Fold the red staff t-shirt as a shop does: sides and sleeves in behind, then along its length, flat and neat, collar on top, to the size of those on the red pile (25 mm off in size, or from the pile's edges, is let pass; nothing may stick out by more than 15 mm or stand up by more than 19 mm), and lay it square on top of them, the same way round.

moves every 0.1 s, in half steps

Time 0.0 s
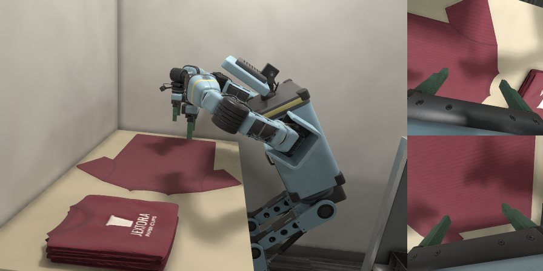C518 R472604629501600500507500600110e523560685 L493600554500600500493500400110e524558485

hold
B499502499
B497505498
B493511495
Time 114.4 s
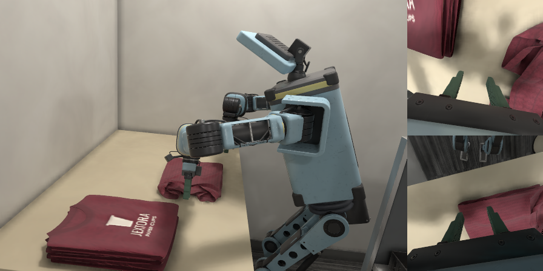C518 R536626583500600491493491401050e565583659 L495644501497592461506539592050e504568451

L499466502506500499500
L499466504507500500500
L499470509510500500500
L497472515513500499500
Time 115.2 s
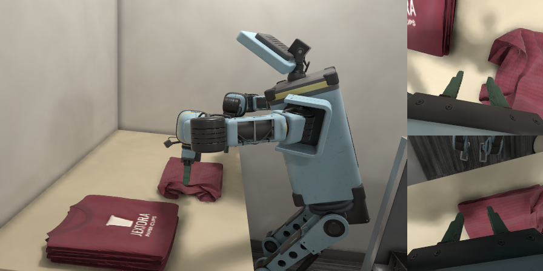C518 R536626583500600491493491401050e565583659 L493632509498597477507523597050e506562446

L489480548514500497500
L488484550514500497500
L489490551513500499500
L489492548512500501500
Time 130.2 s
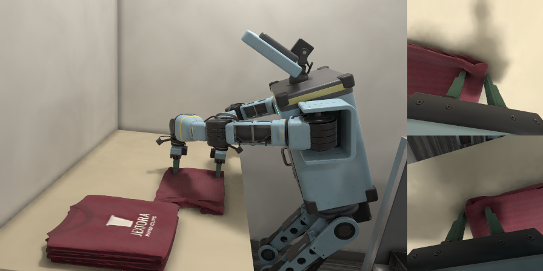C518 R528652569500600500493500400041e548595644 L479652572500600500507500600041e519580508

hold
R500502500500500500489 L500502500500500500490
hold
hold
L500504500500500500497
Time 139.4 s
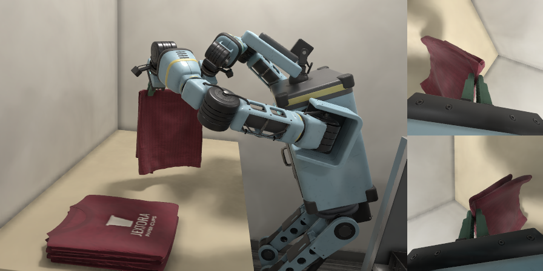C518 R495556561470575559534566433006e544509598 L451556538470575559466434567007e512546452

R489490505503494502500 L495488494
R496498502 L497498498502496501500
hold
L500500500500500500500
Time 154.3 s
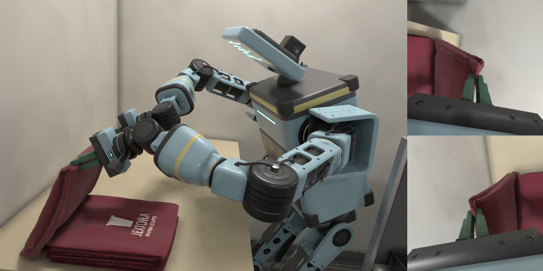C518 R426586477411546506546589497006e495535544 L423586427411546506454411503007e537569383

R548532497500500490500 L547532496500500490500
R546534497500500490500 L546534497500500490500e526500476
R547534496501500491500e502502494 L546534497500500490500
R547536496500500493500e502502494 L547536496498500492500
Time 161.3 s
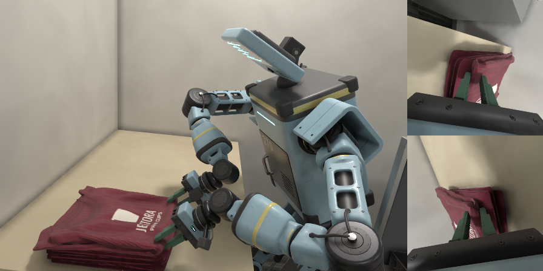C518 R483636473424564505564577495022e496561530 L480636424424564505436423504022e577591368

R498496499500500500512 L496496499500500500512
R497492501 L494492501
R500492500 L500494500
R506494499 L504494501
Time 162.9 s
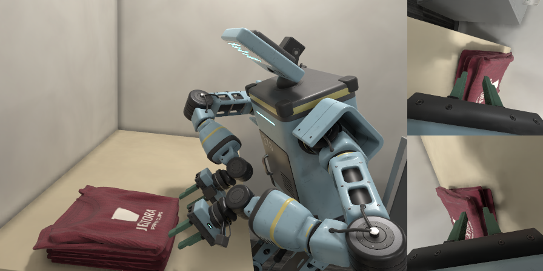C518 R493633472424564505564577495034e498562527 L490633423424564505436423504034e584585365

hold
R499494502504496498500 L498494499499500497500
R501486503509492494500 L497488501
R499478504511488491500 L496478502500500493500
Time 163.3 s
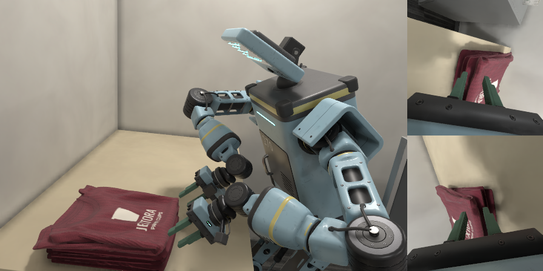C518 R493631472425566505566575501034e498560528 L490631423425566505434425505034e584585365

R498474506515484489500 L494472501500500490500
R499470509517480485500 L492468497498500489500
R499468509520480485500 L489468498499500487500
R499466509520478485500 L489466498499500487500
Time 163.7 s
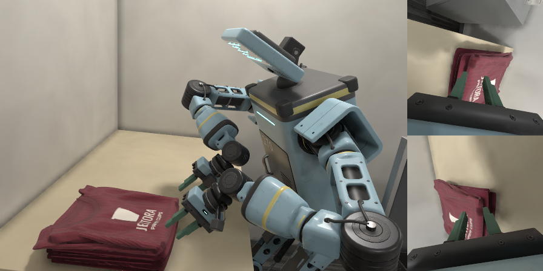C518 R493624474432573504572566521034e496553533 L488624423431572505428431505034e580583365

R499468509521478483500 L488466499499500487500e473486501
R496472509519476484500 L488468499499500487500
R495474507516474487500 L488470499499500487500
R495476507514472490500 L488474499499500487500
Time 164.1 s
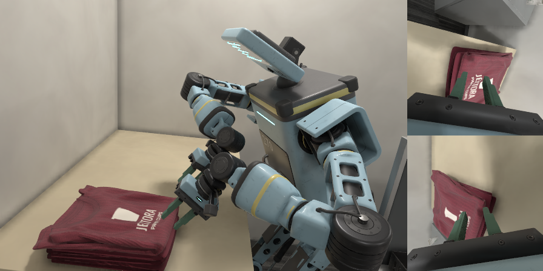C518 R492618476440580502573554543034e494547539 L485617423438578504422438506034e574581365

R494476505511470491500 L486474500499500487500
R494476505510470490500 L484472499499500487500
R493476507510470490500 L483472500499500487500
R493476507510470490500 L481474499499500487500
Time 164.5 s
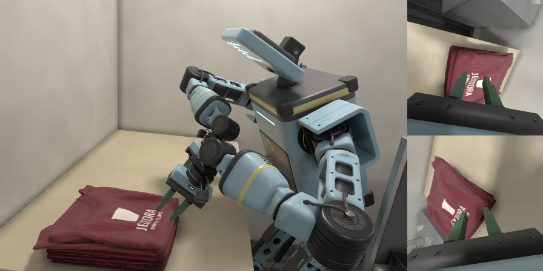C518 R491613477446584495564545562034e492542547 L482612422446584504416446506034e567580367

R494478505508468491500 L481476499499500487500
R494478505508468491500 L481476499499500487500
R494478505510468490500 L478476500499500487500
R491478506510470490500 L477476499499500487500
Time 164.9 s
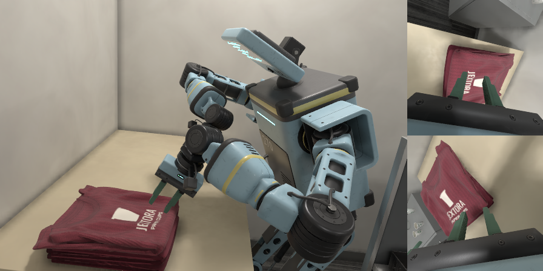C518 R490608478455588488551536578034e491539555 L477607422454589504411454507034e559579370

R491480506511470491500 L477476499499500487500
R491482506511468491500 L476476500499500487500
R491482506510468490500 L474478499499500487500
R490482508510470490500 L473480501499498487500
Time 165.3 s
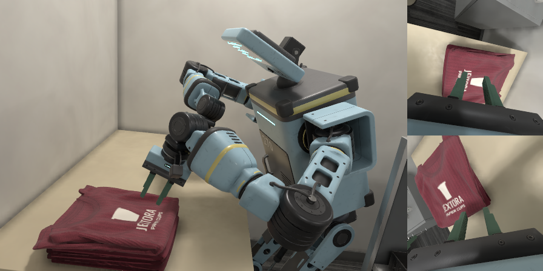C518 R488604480464592486533527590034e491538561 L472602422463593503407463507034e550577374

R490484508508468491500 L473478501499500487500
R490484508508468491500 L471480500499500487500
R490486508510468490500 L471480500497500486500
R488486507511468491500 L470482498497500486500
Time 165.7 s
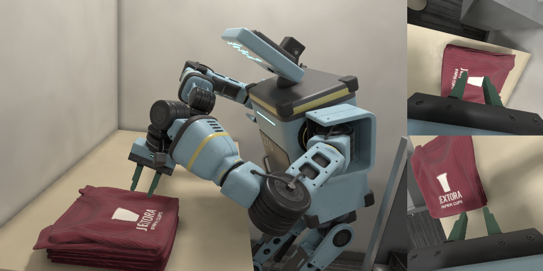C518 R485601481474595485512519597034e490538566 L466597422473596502404473507034e541574380

R490490508511470491500 L470482498499500487500
R490492508508472491500 L471486500500500490500
R491492506507474493500 L473486501500500490500
R492494504506480495500 L478490500498500492500e476476520
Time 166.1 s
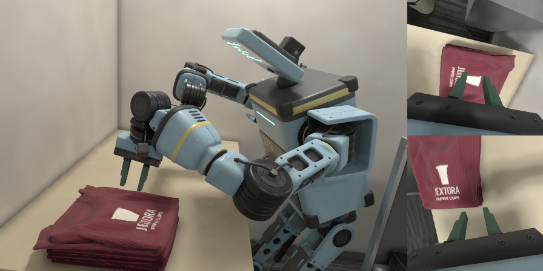C518 R483599483483598486493513599034e490539567 L460594422481598502402481507034e533570386

R493496503505486496500 L483494500499500494500e484476513
L491496499e495486504
R500500500501498498500
hold
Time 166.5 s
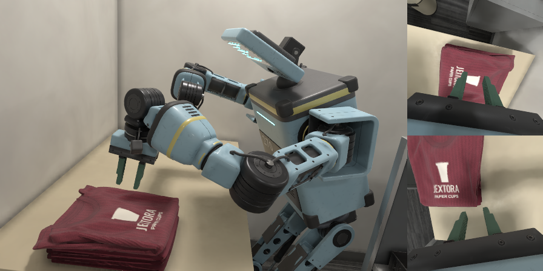C518 R483598483486598487489511599034e490540567 L458593422483598502402483507034e531567388

hold
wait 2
B504500498
B517499493
L497502501 B533498486
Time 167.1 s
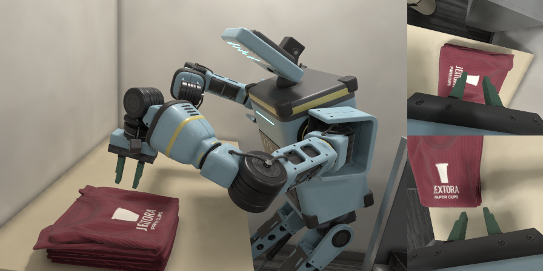C518 R481598483485598487490511599034e488540568 L456593423482598502402482508034e528567388

B544497481
B545497480
B537497484
B520498491
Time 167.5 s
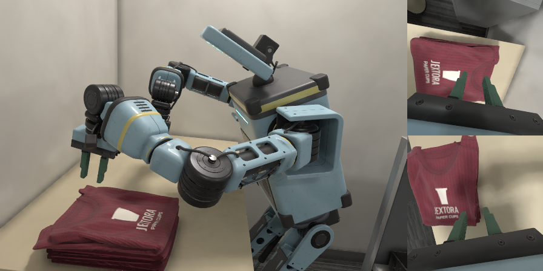C518 R459599488485598488495511599034e473540572 L431594429483599503402483513034e503567390

B505502497
B499508496
B501515493
B504521488
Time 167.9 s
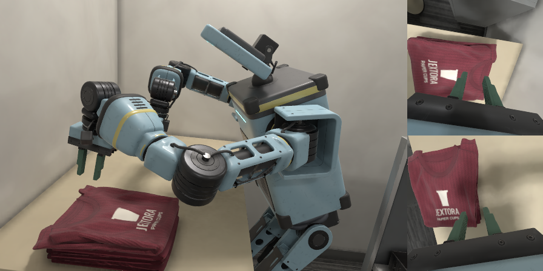C518 R460598487484598488497512599034e473540570 L431593428483598503403482515034e500567388

B507527485
B508531483
B509533482
B509533481
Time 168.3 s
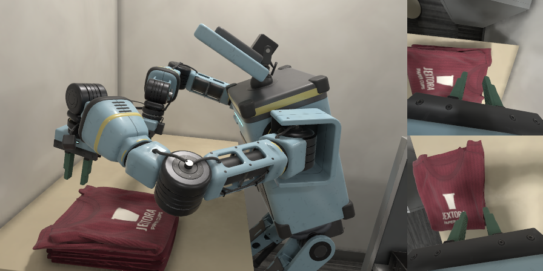C518 R457598479484598489502511599034e474540562 L424593422483598504404483520034e492567379

B508532482
B507530484
B506525486
B505519489
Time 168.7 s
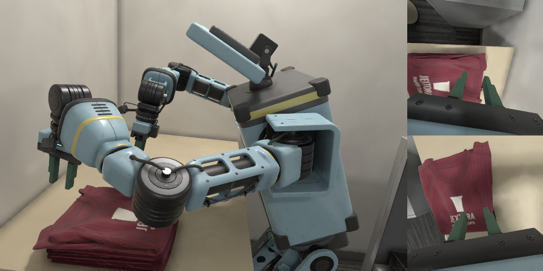C518 R453598472483598490507511599034e475540554 L418594416483598505405483524034e484567370

B503512493
B501505497
hold
hold
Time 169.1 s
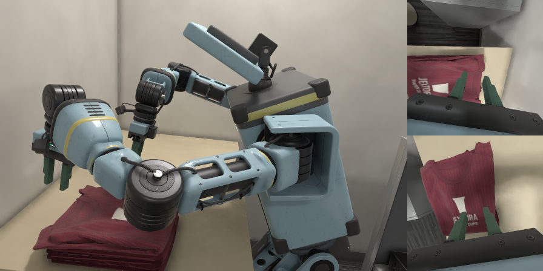C518 R452599470483598490508511599034e475540552 L417594415483598505405483526034e482567368

hold
hold
R492504502500500500496 L496506502500506500496
R485508504 L494510505498512499500
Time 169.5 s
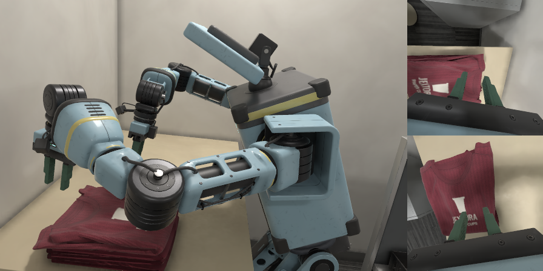C518 R452599471483598490508511599030e475540552 L416594415483598505405483527033e482567368

R474514506 L490518510497520498500
R466518508 L487522513496526499500
R460524509497500501500 L484528513496530499500
R457526509 L483530515496534499500
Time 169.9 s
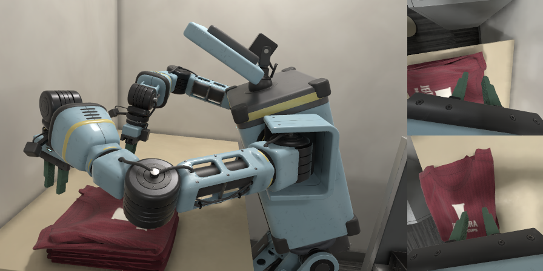C518 R445603472483598489508512599030e475543552 L414599418485599505412485544030e480568371

R457524509 L484530516496536499500
R457524509499498502500 L483530518496536499500
R457524509 L481530516496534499500
R456524511 L483530515494534498500
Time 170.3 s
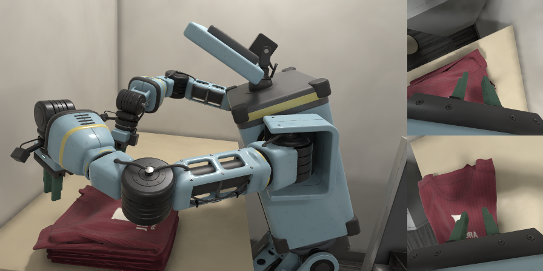C518 R436608474483598488507513599030e474548552 L410605421488599505426487566030e478570375

R456524511497500501500 L484530516494534498500
R456526511 L481530516496536499500
R456526511 L483530515496536499500
R456524508499500502500 L483530515496534499500
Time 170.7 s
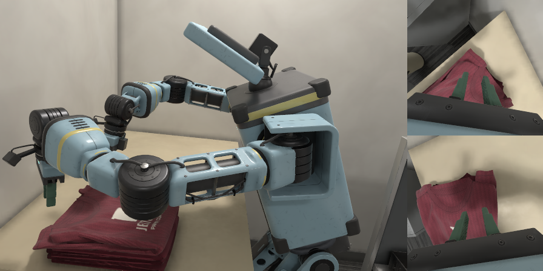C518 R426613476483598487507514599030e473553551 L406612425490599505447491584030e475571381

R457524509 L483530515496534499500
R457524509 L483530518494534498500
R457524509499498502500 L483530518494534498500
R456524511497498501500 L483530515496536499500
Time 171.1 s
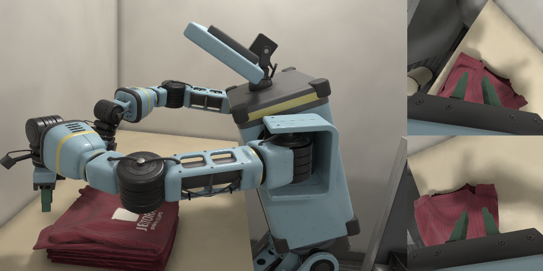C518 R417619478482597486506515599030e472557548 L403618428493600503470495595030e473572388

R456524511497500501500 L483530515496536499500
R457524509 L483528515496534499500
R460522509499500502500 L484526513496532499500
R464520507 L487524513496528499500
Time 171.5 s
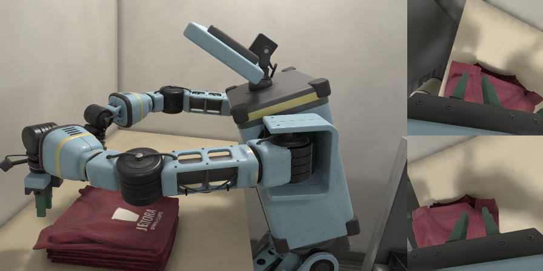C518 R408624481482597485506517598030e471562544 L399624431494600502495498600030e471572396

R472516505499500502500 L490520510496522499500
R481512504 L493514507497516501500
L495506504500508500500
R497500501
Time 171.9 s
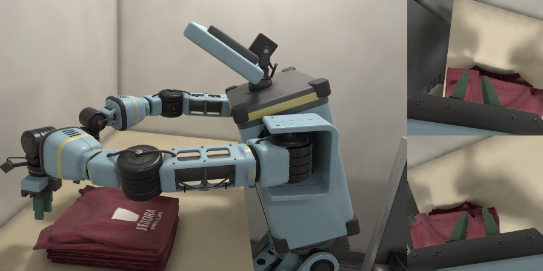C518 R403626482482597484506517598030e471564540 L397628433495600500507500600030e470573401

L500500500500500500500
hold
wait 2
L499504502499500502494
L501510503497500501500
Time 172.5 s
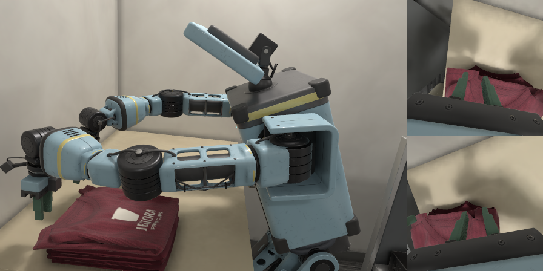C518 R403626481482597484506517598030e471564540 L397628433494600500507500600026e470573401

L501518506497500501500
L501524506496500502500
L499530504493500503500
L501530503493500503500
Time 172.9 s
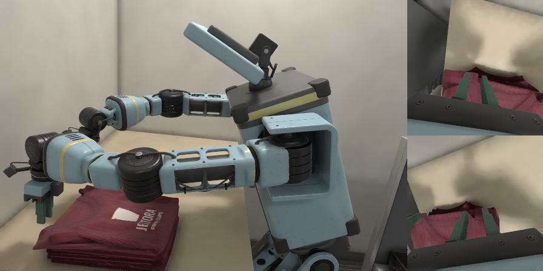C518 R403626481482597484506517598030e471564540 L397633434493600497507504600024e471575403

L501530503
L500528500
L500520500
L498514499
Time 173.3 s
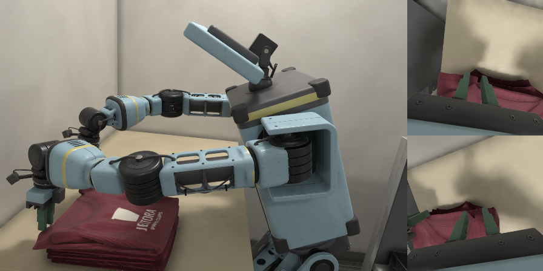C518 R403626481482597484506517598030e471564540 L397638434493600495507505600024e471578404

L500508500
hold
hold
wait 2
L501506498500500500490
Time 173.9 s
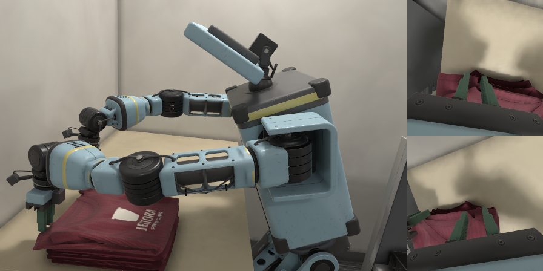C518 R403626482482597484506517598030e471564540 L397639434492600495507505600024e471578404

L500504500
hold
L502504504
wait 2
L502504504501500498493
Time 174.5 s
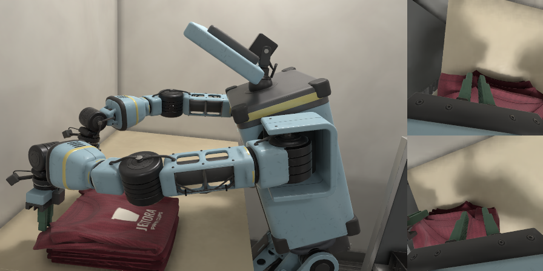C518 R403626481482597484506517598030e471564540 L397639434492600495507506600014e471578404

L502504504501500498493
L502504504501500498493
hold
L502504501503500499495
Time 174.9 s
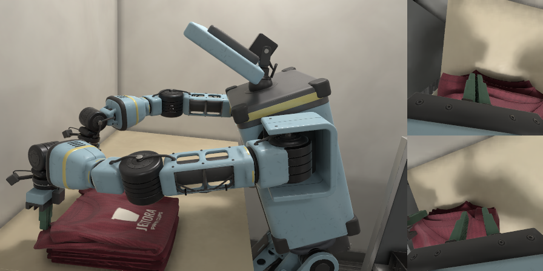C518 R403626481482597484506517598030e471564540 L397639434493600495507506600003e471578405

hold
hold
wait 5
L502502504
L502502508
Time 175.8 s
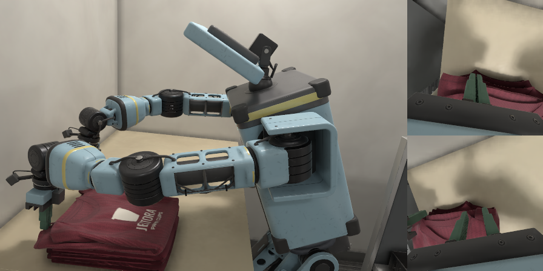C518 R403626481482597484506517598030e471564540 L397639434492600496507505600002e471578404

L502502511
L502502511
L502502511500500500500
L502502511
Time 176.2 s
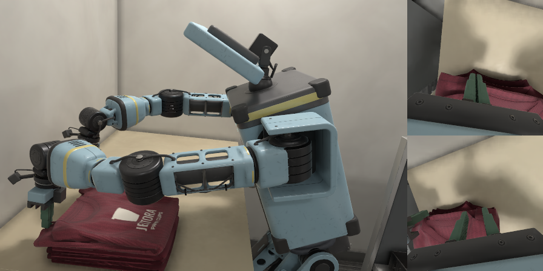C518 R403626481482597484506517598030e471564540 L398639436493600495507505600002e471578405

L500502510
hold
hold
hold
L501502503
